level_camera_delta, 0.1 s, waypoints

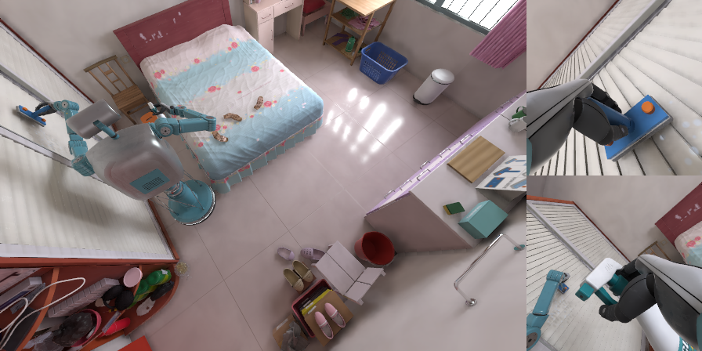R -884 1113 1036, -86 -1 -51, -51 -8 86, 33, tips 14 20 124, 19 74 125, 4 63 124. L -1541 958 913, -81 2 -58, 58 0 -81, 21, tips 15 -26 124, 21 -63 125, 4 -62 125. Base. Camera 2123, -4 91 40, 100 4 0

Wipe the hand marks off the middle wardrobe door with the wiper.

R500498500501500500486t501508499i501495500m500498499 L495492503499501502485t503467487i499517493m501514493 B500500500
